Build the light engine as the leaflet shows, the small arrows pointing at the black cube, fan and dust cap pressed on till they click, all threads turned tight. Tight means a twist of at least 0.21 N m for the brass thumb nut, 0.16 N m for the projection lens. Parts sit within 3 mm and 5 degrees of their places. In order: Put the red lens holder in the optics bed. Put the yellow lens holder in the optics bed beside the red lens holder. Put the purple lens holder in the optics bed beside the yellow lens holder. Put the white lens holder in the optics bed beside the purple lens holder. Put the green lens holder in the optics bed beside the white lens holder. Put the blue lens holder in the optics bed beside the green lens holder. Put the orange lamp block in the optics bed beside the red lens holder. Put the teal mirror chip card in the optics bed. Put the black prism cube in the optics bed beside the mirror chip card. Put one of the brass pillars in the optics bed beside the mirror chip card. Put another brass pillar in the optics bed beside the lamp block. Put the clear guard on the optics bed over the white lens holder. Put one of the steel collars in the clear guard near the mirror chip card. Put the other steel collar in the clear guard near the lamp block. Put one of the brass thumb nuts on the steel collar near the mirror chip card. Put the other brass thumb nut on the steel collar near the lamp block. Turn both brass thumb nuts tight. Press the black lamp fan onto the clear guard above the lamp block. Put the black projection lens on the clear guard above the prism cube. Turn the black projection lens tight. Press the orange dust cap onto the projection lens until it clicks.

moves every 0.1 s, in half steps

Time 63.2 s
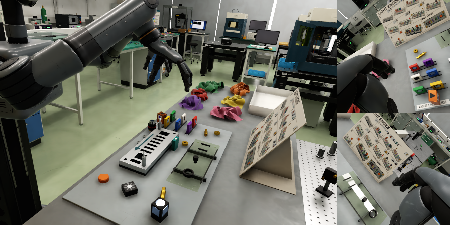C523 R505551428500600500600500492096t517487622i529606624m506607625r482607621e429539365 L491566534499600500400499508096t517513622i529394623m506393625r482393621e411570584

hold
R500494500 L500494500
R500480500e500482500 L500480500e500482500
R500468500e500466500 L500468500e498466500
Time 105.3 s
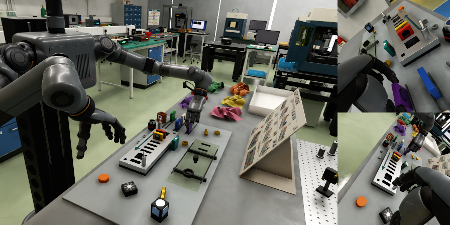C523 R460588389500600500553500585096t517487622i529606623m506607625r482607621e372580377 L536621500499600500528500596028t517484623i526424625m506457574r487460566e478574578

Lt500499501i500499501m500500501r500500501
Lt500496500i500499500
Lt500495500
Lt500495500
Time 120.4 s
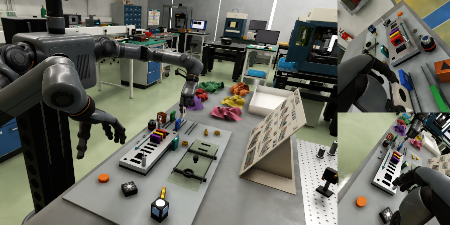C523 R460588389500600500553500585096t517487622i529606623m506607625r482607621e372580377 L527609518500600500518500598023t515481623i526427625m506456564r487458557e467558597

L472472449500468500500
L471486445498464501500e495474507
L471494445500462500500
L471496445500464500500
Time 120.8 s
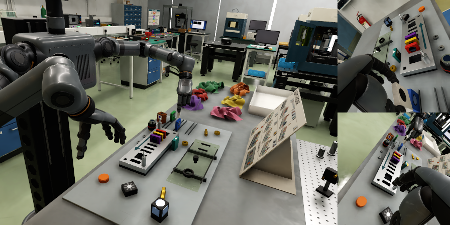C523 R460588389500600500553500585096t517487622i529606623m506607625r482607621e372580377 L521605507499600501492499600023t515481623i526427625m506455564r487458557e466553599

L471498445500464500500
L471496445499464498500
L470496444497464499500
L470496444498464501500
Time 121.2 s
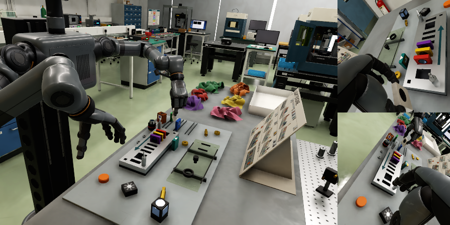C523 R460588389500600500553500585096t517487622i529606623m506607625r482607621e372580377 L515604495499600501466499594023t515481623i526427625m506455564r487458557e468554598

L470496444500462500500
L472496443499462498500
L472496443499462498500
L471496445500464500500t505481496i498519495r500499500
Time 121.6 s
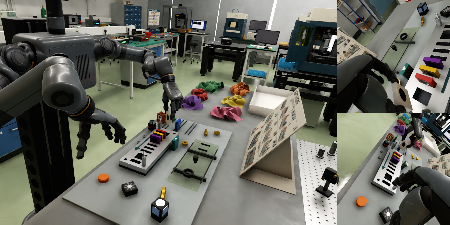C523 R460588389500600500553500585096t517487622i529606623m506607625r482607621e372580377 L509603483499600501441499581023t515481623i526427625m506455564r487458557e473564590

L471496445500464500500
L470496444499464498500
L470498444499464498500
L470500444500464500500
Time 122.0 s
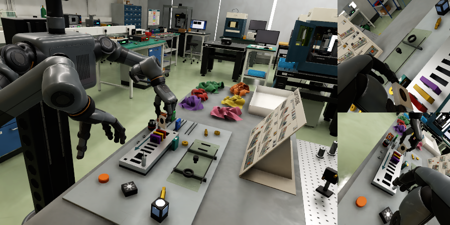C523 R460588389500600500553500585096t517487622i529606623m506607625r482607621e372580377 L502603471500600501422499562023t517481623i526427625m506455564r486457557e480574575

L470500444500464500500
L471500445500464500500
L472506447500466500500
L474514453500468500500
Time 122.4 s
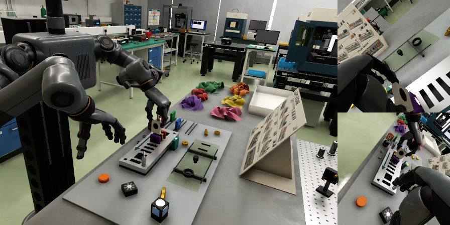C523 R460588389500600500553500585096t517487622i529606623m506607625r482607621e372580377 L496603459499600500408499539023t517481623i526427625m506455564r486457557e485581556

L481528467500478500500
L488538479500488500500
L494536492500494500500e496508491
L499528498
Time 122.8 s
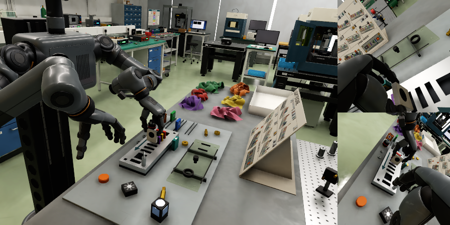C523 R460588389500600500553500585096t517487622i529606623m506607625r482607621e372580377 L493610454499600501404499528023t517481623i526427625m506455564r486457557e484584548

L501516502
hold
hold
hold
L500502500
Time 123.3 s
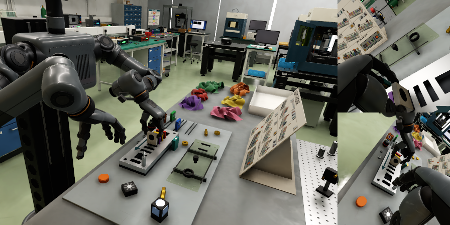C523 R460588389500600500553500585096t517487622i529606623m506607625r482607621e372580377 L493612454499600500404499528023t517481623i526427625m506455564r486457557e484585549

L502502499502498499500
L502502499
L502502499502498499500
hold
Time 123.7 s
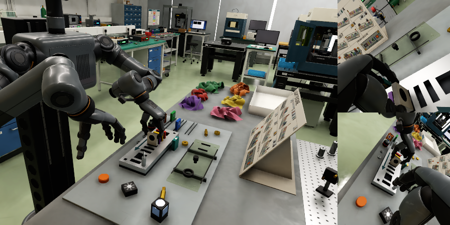C523 R460588389500600500553500585096t517487622i529606623m506607625r482607621e372580377 L494613454500600502404499526023t517481623i526427625m506455564r486457557e484585548

hold
hold
L500502500
L500504500
L498506501
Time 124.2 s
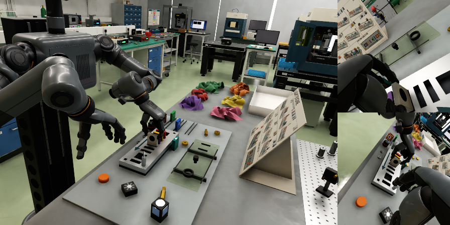C523 R460588389500600500553500585096t517487622i529606623m506607625r482607621e372580377 L494613454500600502404499526023t517481623i526427625m506455564r486457557e484585548

L498508501
L500508500499500498500
L500506500
hold
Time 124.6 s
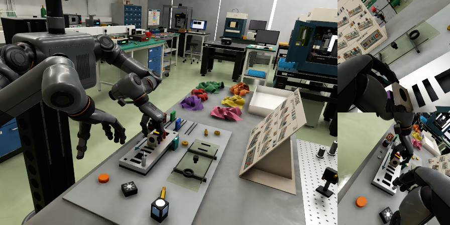C523 R460588389500600500553500585096t517487622i529606623m506607625r482607621e372580377 L494615454500600501404500526023t517481623i526427625m506455564r486457557e483585548

hold
hold
L500508500
L500514500
L500516500
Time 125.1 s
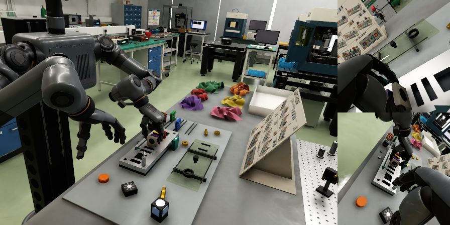C523 R460588389500600500553500585096t517487622i529606623m506607625r482607621e372580377 L494617454500600501404500526023t517481623i526427625m506455564r486457557e483586548

L500514500t502485497i499514497
L498510501t501495499i500505499
Lt500501500i500499500
Lt500502500i500499500
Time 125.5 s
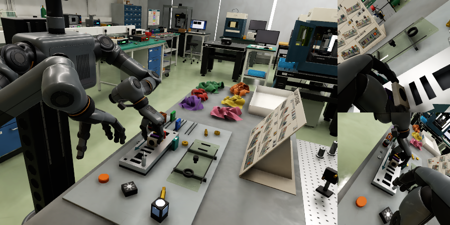C523 R460588389500600500553500585096t517487622i529606623m506607625r482607621e372580377 L494618454501600501403500526025t516482623i526425625m506455564r486457557e483587549

Lt500502500i500499500
Lt500502500i500498500
Lt501506500i501495500m500500502r500501501
Li501494500m500501506r500501505
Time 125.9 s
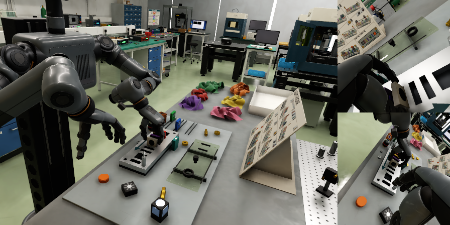C523 R460588389500600500553500585096t517487622i529606623m506607625r482607621e372580377 L494619454500600501403500526031t517486623i526422625m506455565r486458557e483587549

Lm500500506r500503507
Li500498500m500500506r500502507
Lm500500506r500501505
Lr500500503
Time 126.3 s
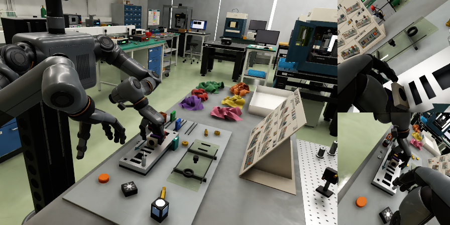C523 R460588389500600500553500585096t517487622i529606623m506607625r482607621e372580377 L494618454500600501403500526035t517489623i527419625m506456573r487460565e483587549

Lr500500502
Lm500500501
hold
L500498500
L500486500
L501474502i500499500
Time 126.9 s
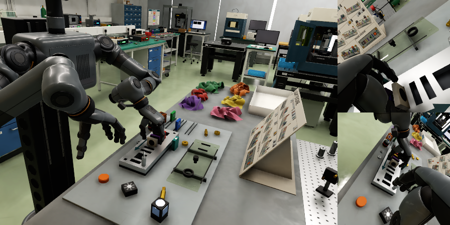C523 R460588389500600500553500585096t517487622i529606623m506607625r482607621e372580377 L494617454500600501403500526035t517489623i527419625m506456574r487460567e483586549

L503466510500506500500
L505464520500512500500
L509470536500522500500e506472553
L513478549500530500500
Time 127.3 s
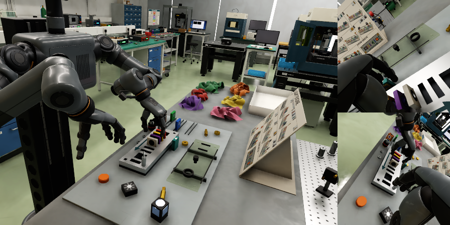C523 R460588389500600500553500585096t517487622i529606623m506607625r482607621e372580377 L495610458501600501406500535036t517489623i527418625m506456574r487460567e484583555

L518482558500534500500
L519484560501534502500
L516486559501534502500
L516486559498536501500
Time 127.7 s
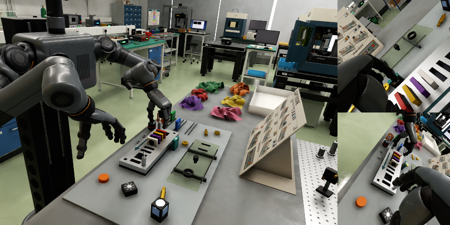C523 R460588389500600500553500585096t517487622i529606623m506607625r482607621e372580377 L498607470501600501418500557036t517489623i527418625m506456574r487460567e481575574

L517488561498536501500
L519490560501536502500
L519496560501536502500
L518502558500536500500
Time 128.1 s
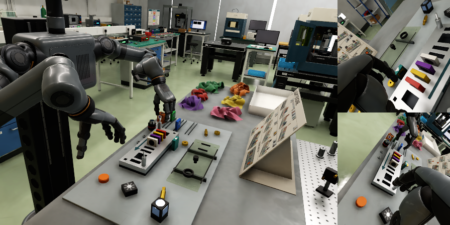C523 R460588389500600500553500585096t517487622i529606623m506607625r482607621e372580377 L502605482500600501434500576036t517489623i527418625m506456574r487460567e472562592

L518506558500536500500e459414552
L519508560501536502500e462412541
L519510560499536503500
L518512558498536501500
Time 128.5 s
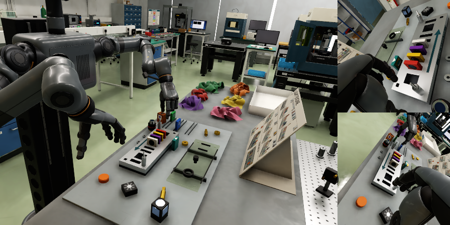C523 R460588389500600500553500585096t517487622i529606623m506607625r482607621e372580377 L505607495500600501457499590036t517489623i527418625m506456574r487460567e464544601

L519512560500534500500
L517514561501534502500
L516514559501536502500
L518512558501536502500
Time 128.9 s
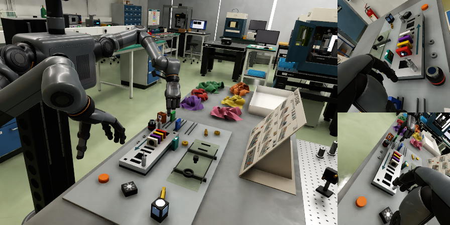C523 R460588389500600500553500585096t517487622i529606623m506607625r482607621e372580377 L510610509500600500485500599036t517489623i527418625m506456574r487460567e460534602

L518512558501536502500
L516512559500538500500
L513512558501538502500
L514512555501534502500
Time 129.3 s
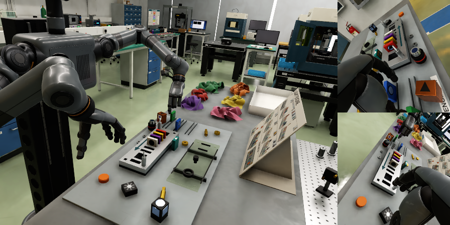C523 R460588389500600500553500585096t517487622i529606623m506607625r482607621e372580377 L513612521500600499512501599036t517489623i527418625m506456574r487460567e459534603

L514512547501528502500
L511508535503522501500
L504504518503512501500
L500500504500504500500
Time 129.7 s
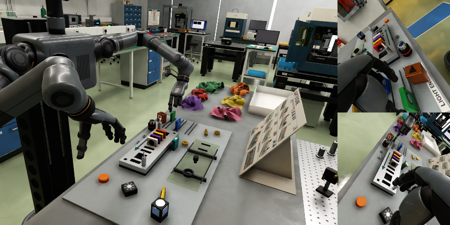C523 R460588389500600500553500585096t517487622i529606623m506607625r482607621e372580377 L516614529499600500528500596036t517489623i527418625m506456574r487460567e460538603

hold
hold
L500508500
L500518500502500499500
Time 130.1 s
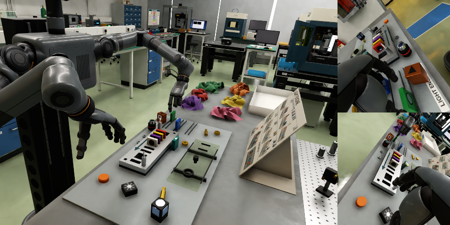C523 R460588389500600500553500585096t517487622i529606623m506607625r482607621e372580377 L516614529499600500528501596036t517489623i527418625m506456574r487460567e460538603

L502524499
L502526499t500497500i500503500
L500524500
L498518501t500491500i499509500m500500498r500500498
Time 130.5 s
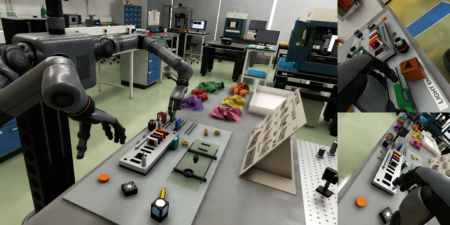C523 R460588389500600500553500585096t517487622i529606623m506607625r482607621e372580377 L516619529499600500528500596034t517488623i527419625m506456574r487460567e461542603

L498510501t500499500i500502500m500500501r500500501
Lt500492499i499508499m500500499r500500499
Lt499503500i500497500m500500501r500500501
Lt500499500i500502500
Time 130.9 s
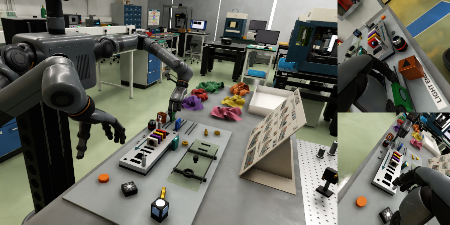C523 R460588389500600500553500585096t517487622i529606623m506607625r482607621e372580377 L516621529500600500528500596026t517483623i526425625m506456574r487460566e461543603

Lt500498500i500503500
Lt501489499i499512498m500500498r500500498
Lt501483497i498517496m500500497r500500497
Lt502482497i499517496
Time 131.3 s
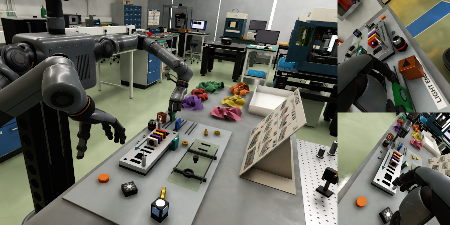C523 R460588389500600500553500585096t517487622i529606623m506607625r482607621e372580377 L516621529500600500528500596024t517482623i526427625m506456573r487460566e461543603

Lt502481497i498517496m500500497r500500497
Li499518496m500500497r500500497
Lm500500497
Lm500500497r500500497
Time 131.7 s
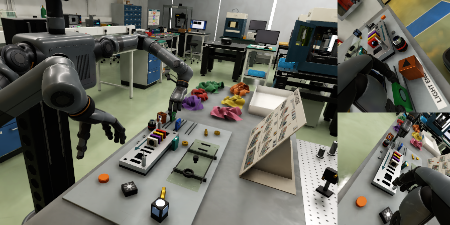C523 R460588389500600500553500585096t517487622i529606623m506607625r482607621e372580377 L516621529500600500528500596023t515481623i526427625m506456570r487460562e461543603

L500498500
L499488498500498500500t503482496m500500497r500499497
L498478492500496500500
L495468480500490500500m500500497r500499498
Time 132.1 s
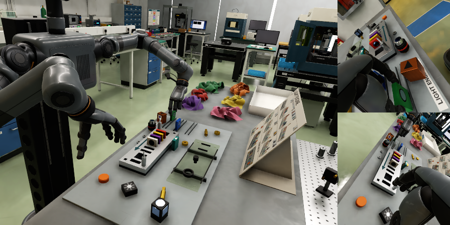C523 R460588389500600500553500585096t517487622i529606623m506607625r482607621e372580377 L516619529500600500527500596023t515481623i526427625m506456566r487459559e461541603

L489464465500482500500
L483464453500474500500
L480466443500468500500t504483497m500499499r500499499
L480468438500464500500
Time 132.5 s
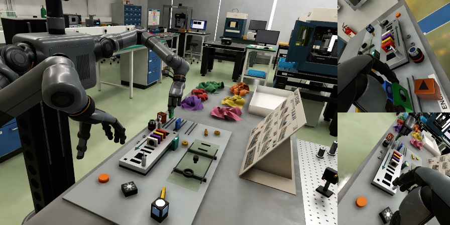C523 R460588389500600500553500585096t517487622i529606623m506607625r482607621e372580377 L513612520500600501512499599023t515481623i526427625m506456564r487459557e460535602

L481468436500464500500
L481468436500464500500
L480468434497464499500
L480468436497464499500
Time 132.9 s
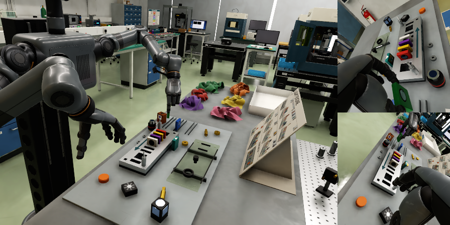C523 R460588389500600500553500585096t517487622i529606623m506607625r482607621e372580377 L509604505499600501482499598023t516481623i526427625m506455563r486458556e461535602

L478468437500464500500
L480470436500464500500
L481474436497464499500
L481480436497464499500
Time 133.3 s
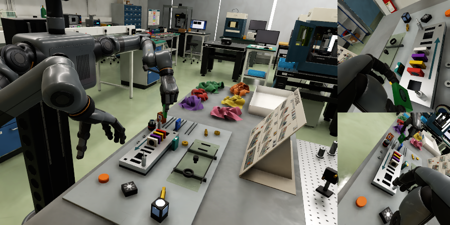C523 R460588389500600500553500585096t517487622i529606623m506607625r482607621e372580377 L505599493499600501460498592023t516481623i526427625m506455563r486458556e467544599

L481488436500464500500e552568452
L481496436500464500500t504482496r500499500
L481504436499464498500
L481510436499464498500
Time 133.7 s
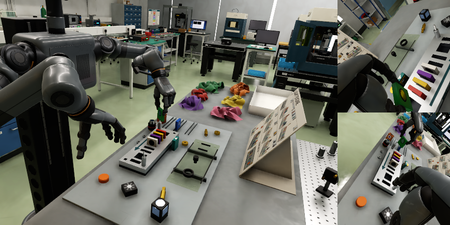C523 R460588389500600500553500585096t517487622i529606623m506607625r482607621e372580377 L500597477499600501435499576023t516481623i526427625m506455563r486457556e478559586

L480512436499464498500
L480514436500464500500
L480514436500464500500
L479514435500464500500
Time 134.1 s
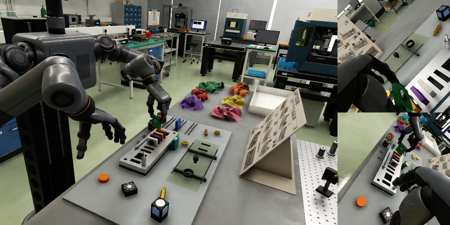C523 R460588389500600500553500585096t517487622i529606623m506607625r482607621e372580377 L496600464499600501417499555023t516481623i526427625m506455563r486457556e486570566

L480514436499466498500
L481518440499468498500e512518407
L483522448500470500500
L488532463500478500500
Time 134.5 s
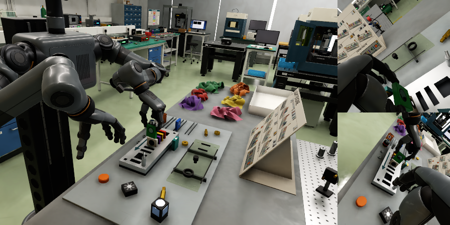C523 R460588389500600500553500585096t517487622i529606623m506607625r482607621e372580377 L493603452499600500407499536023t516481623i526427625m506455563r486457556e489575546

L491540478500488500500
L496536491
L497528499
L501516502
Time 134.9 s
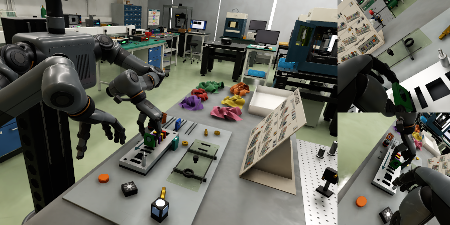C523 R460588389500600500553500585096t517487622i529606623m506607625r482607621e372580377 L491611448499600501404499528023t516481623i526427625m506455563r486457556e487579542

hold
hold
hold
L498502501500498500500
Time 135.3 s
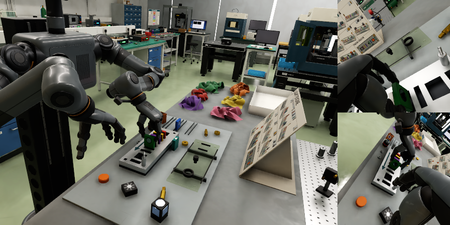C523 R460588389500600500553500585096t517487622i529606623m506607625r482607621e372580377 L491612448499600500404499528023t516481623i526427625m506455563r486457556e487579543

L498502501500496500500
L500504500499496498500t504482496
L500506500499496498500
L500508500
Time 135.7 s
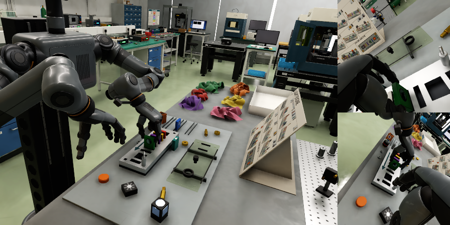C523 R460588389500600500553500585096t517487622i529606623m506607625r482607621e372580377 L491613448500600500403500525023t517481623i526427625m506455563r486457556e487580542

L500508500
L500508500
L500506500
hold
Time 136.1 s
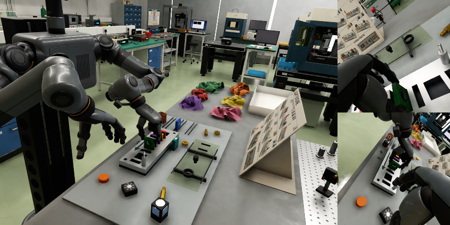C523 R460588389500600500553500585096t517487622i529606623m506607625r482607621e372580377 L491615448500600500403500525023t517481623i526427625m506455563r486457556e487581542

hold
hold
L498506501
L498512501
L500516500
